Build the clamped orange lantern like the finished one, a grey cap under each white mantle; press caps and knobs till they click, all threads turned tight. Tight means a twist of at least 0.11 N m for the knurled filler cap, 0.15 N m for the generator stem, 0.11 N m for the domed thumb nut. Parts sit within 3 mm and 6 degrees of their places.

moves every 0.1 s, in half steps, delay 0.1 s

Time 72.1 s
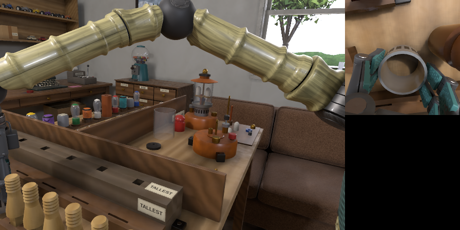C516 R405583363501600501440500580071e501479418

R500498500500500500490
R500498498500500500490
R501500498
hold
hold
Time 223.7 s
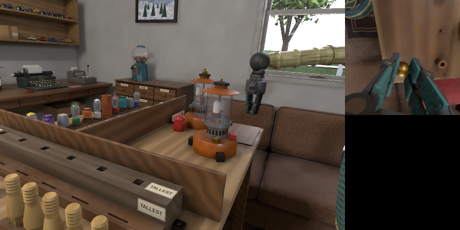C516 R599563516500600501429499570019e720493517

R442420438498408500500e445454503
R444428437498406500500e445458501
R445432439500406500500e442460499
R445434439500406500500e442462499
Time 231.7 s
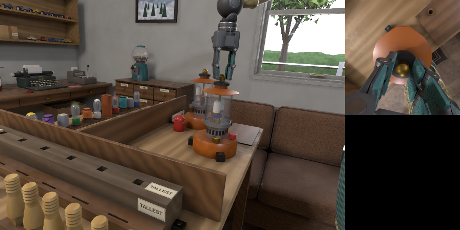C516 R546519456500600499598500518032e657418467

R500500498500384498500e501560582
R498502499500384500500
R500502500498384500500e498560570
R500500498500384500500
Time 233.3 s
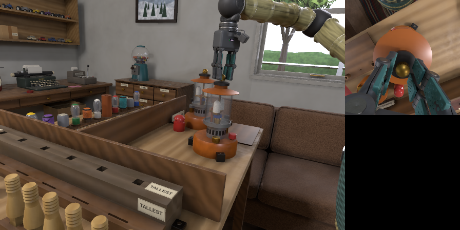C516 R546519456499600500409499458032e653464511

R500500498500394500500e486542520
R500500498500392500500
R500500500500392500500e486542518
R498500500500394500500
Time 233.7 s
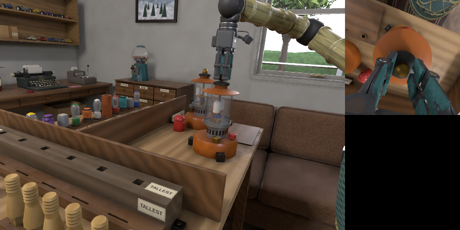C516 R546519456499600499467499406032e650473516

R498502500500394500500e485540514
R500500498500400500469
R500500498500438500500e490526509
R500500498500478500500
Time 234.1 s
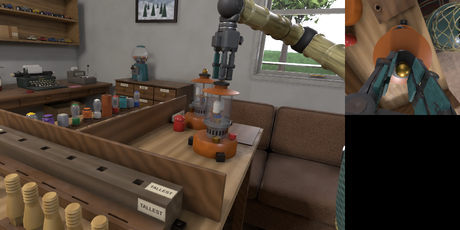C516 R546519457499600498539499408024e648481519

hold
R500500500500508500500
R500500500500546500500
R500500500500586500500e512470489
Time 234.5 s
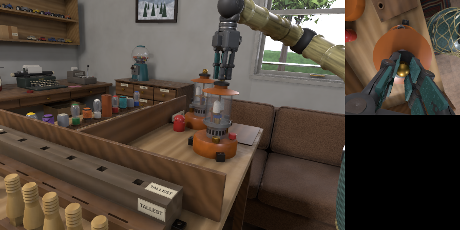C516 R546519456499600498537499407019e647482519

R500500500502604500500
R500500500500608500500e513462485
R500500500500610500500
R500500500500608500500e510460483
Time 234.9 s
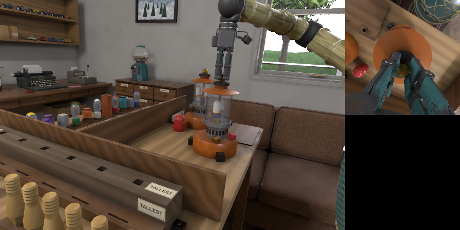C516 R546519456498600499462499408019e650475516

R500500498500608500500
R500500500500608498500e510458479
R500500500500608498500
R500500500500610500500e511458475
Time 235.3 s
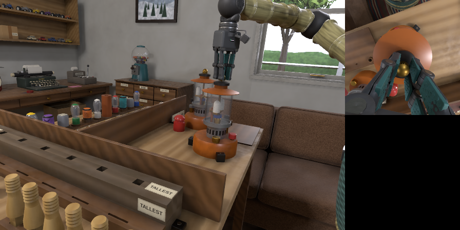C516 R546520456499600500407499464019e652465512

R500500498500610500500
R500500498500608500500e508456471
R500500498500608500500
R500500498500612498500e507454468
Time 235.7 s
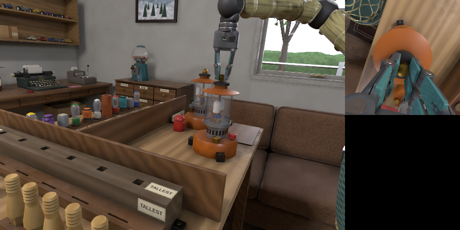C516 R546520456500600501410499543019e655456506

R500500498500614498500
R500500498500614500500e507450459
R500500498500614500500
R500500500500614498500e506448454
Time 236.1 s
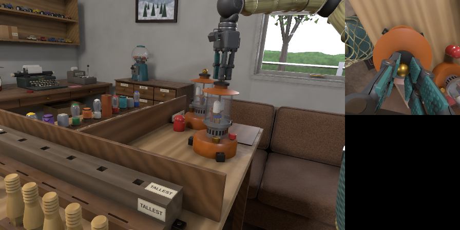C516 R546520456500600500472500596019e657445498

R500500498500614500500
R500500500500614500500e504448446
R500500500500614500500
R500500500500614500500e499446436
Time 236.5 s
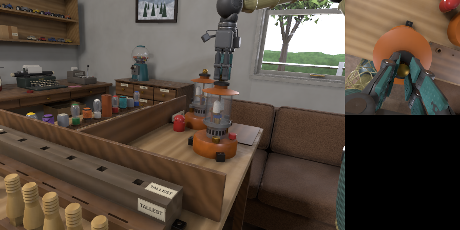C516 R546520456501600499554500584019e658433487

R500500500500614500500
R500500500500614498500e494446423
R500500500500614498500
R500500500500614500500e489450410
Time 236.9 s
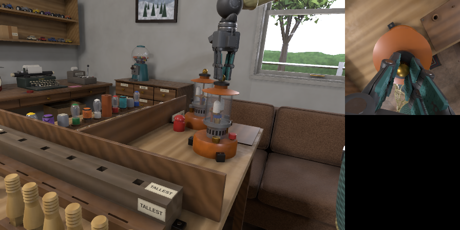C516 R546520456500600498599500514019e658421472

R500500500502612500500
R500500500501612498500e480456398
R500500500501614498500
R500500500500614498500e470464388
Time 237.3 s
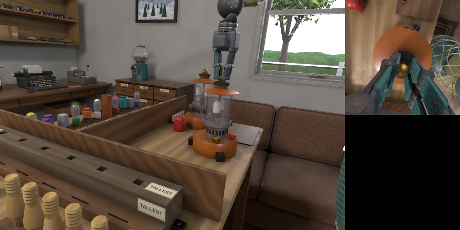C516 R546520456499600498576499435019e655411452

R500500500500614498500e465470387
R500500500501614498500e460476384
R500500500501592498500
R500500500502548500500
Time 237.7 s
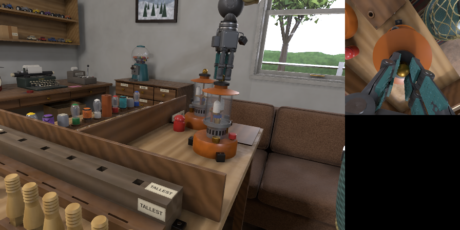C516 R546520456499600499503499400019e648404427

hold
hold
R500500500500498500512
hold
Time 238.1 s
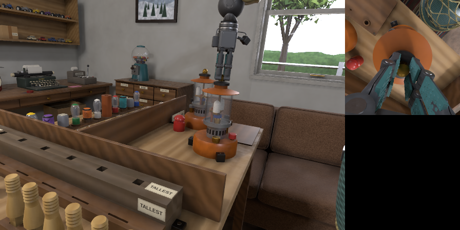C516 R546520456499600499490499401019e646404420

hold
hold
R500498498502494500500
R500500500500458500500e516506543
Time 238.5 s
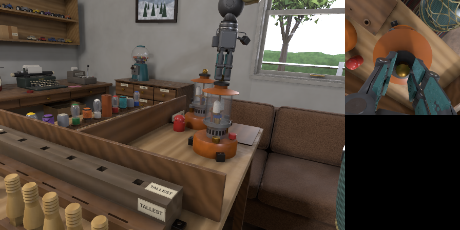C516 R546520456499600499491499400032e646404421

R500500500500414500500e532514593
R500502502500390500500
R500500502500386500500e534528617
R499500496500386500500e530536618
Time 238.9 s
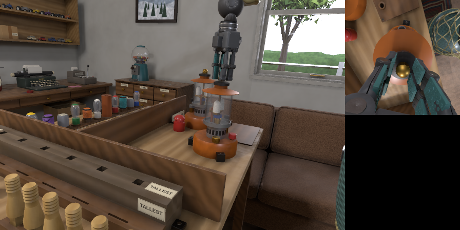C516 R546520456499600499552499415032e651406436

R500500498500388500500e524542611
R500502502500388500500
R498500500500386500500e513552600
R500500498500386500500
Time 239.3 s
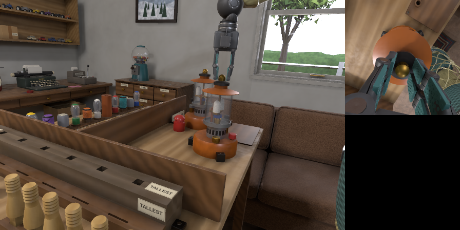C516 R546520456500600499599500483031e656414460

R500500500500388498500e506556589
R500500498500388498500
R498500499500386500500e499558576
R500500498500386500500
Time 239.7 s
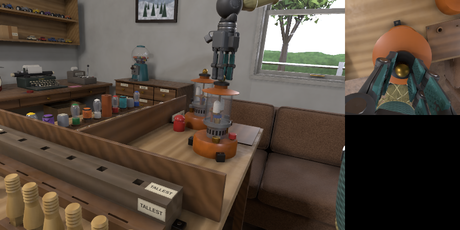C516 R546520456501600499578499563031e658426478

R502502500500388500500e497558564
R500502498500386500500
R500502498500386500500e492556555
R500500498500386500500
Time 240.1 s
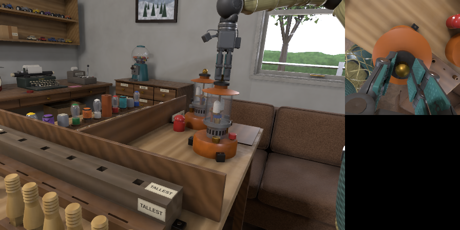C516 R546520456501600500504499600031e657438492

R500500500500386498500e492554545
R500500500500386498500
R500500498500388500500e493552539
R500500498500390500500
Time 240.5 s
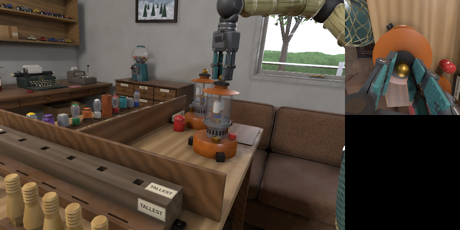C516 R546520456500600501427500569032e655450502

R502502500500390500500e491550533
R500500500500390500500
R500500500500392500500e490546527
R500500498500392500500
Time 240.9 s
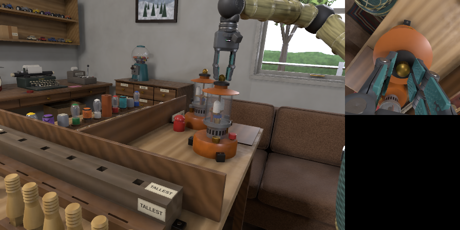C516 R546520456499600501400499494031e654460509

R500502498500392500500e489546525
R500500500500392500500
R500500502500392500500e486544520
R500500500500392500500
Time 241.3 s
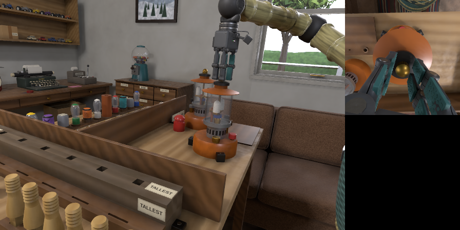C516 R546520457498600500436499423031e651469514

R498502499500390500500e484544518
R500500498500392500500
R500500498500392500500e485540514
R500500500500408500469
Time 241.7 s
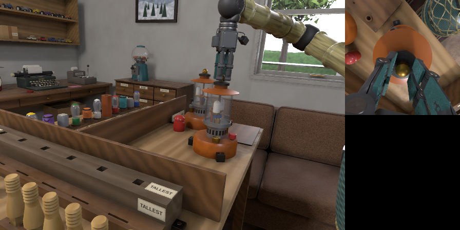C516 R546520456498600499511499401031e649478518

R498502500500450500500
hold
hold
hold
